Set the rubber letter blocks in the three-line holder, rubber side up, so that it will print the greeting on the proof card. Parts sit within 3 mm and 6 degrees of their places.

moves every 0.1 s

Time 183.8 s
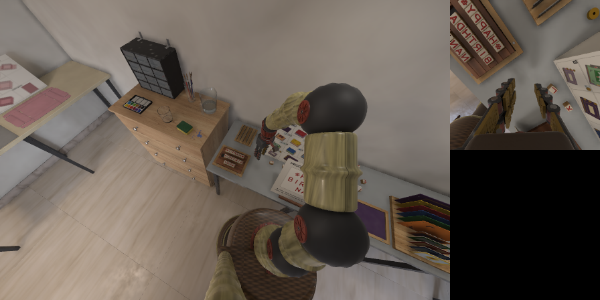C559 R562706362502600496587501550038e555554301

R564494483499521499500
R564496483499520498500
R564497483500519498500
R564498483500518499500
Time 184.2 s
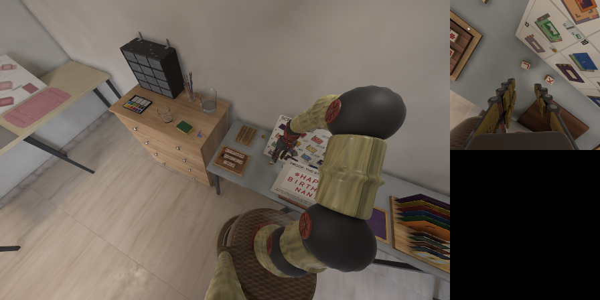C559 R588705356500600495597501523038e568553297

R564498482500518499500
R565499482500517499500
R565500482500517499500
R565501481500516499500
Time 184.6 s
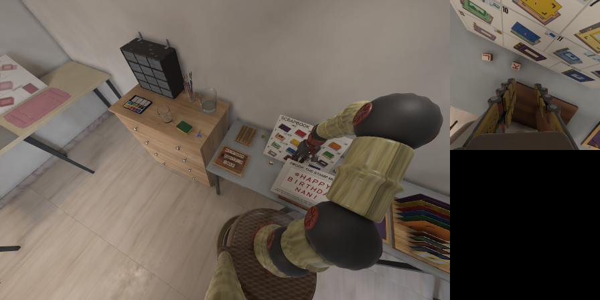C559 R615705349498600496600501498038e581554294

R564501481500516498500
R564501481500516498500
R564502481500516498500
R564503480500516498500
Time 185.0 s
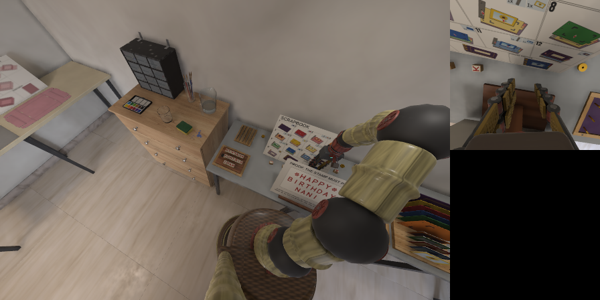C559 R641706341498600496597501475038e595558291

R563503480500516498500
R563503480501516498500
R563504479501516498500
R563505478501516498500
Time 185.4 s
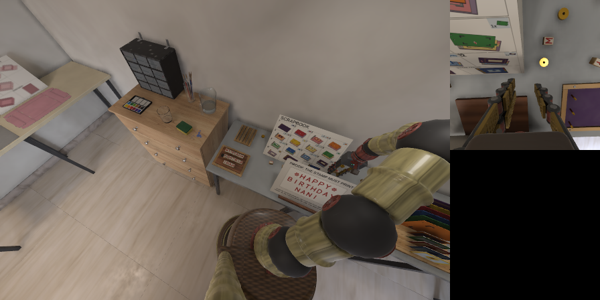C559 R668708333498600498589501454038e609564288

R563505479501516498500
R562506478500516498500
R562508478500516498500
R560512478501516498500
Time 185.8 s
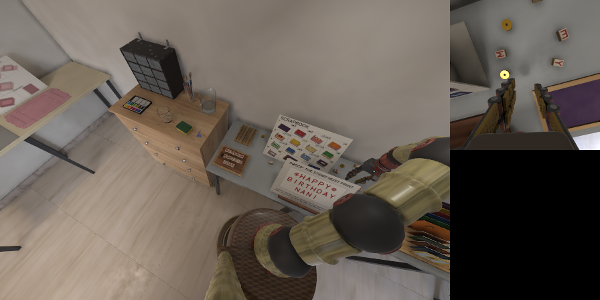C559 R694711324498600499576501435038e624574284

R558515479501516498500
R550520483500513498500
R539524488500509498500
R522524494500505498500
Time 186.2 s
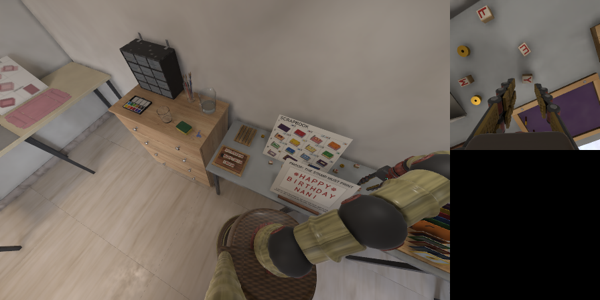C559 R713721318499600499564500423038e636588282

R508519498
R501509500
hold
hold
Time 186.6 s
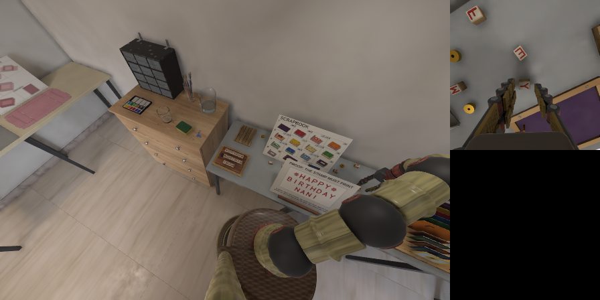C559 R714725318500600499563500422038e638592282

R499499499
hold
hold
R498498500
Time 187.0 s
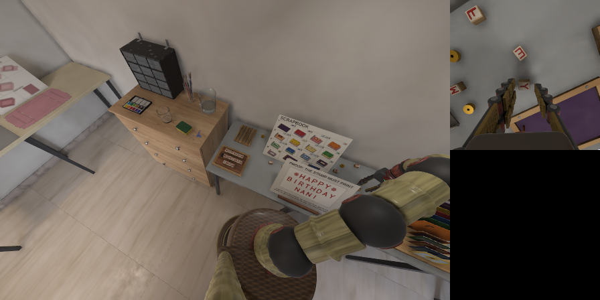C559 R714725318500600499563500422038e638592282

R497498499
hold
hold
R499499499
R498503499
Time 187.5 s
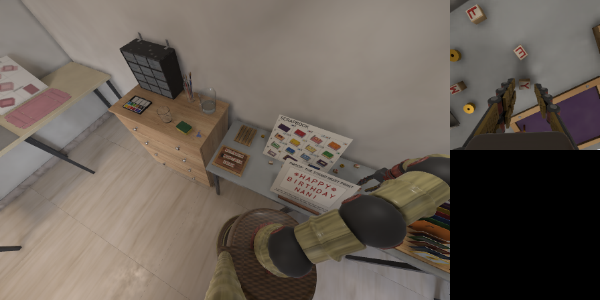C559 R714725318500600499563500423038e638592282

R497507499501501500500
R497509499
R498509499
R499508499
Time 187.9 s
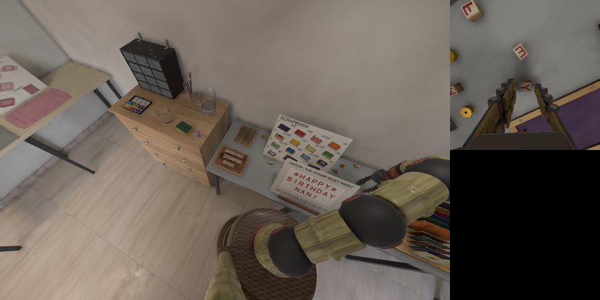C559 R713729318500600500563500422038e639594282

R499506499500500500482
hold
hold
hold
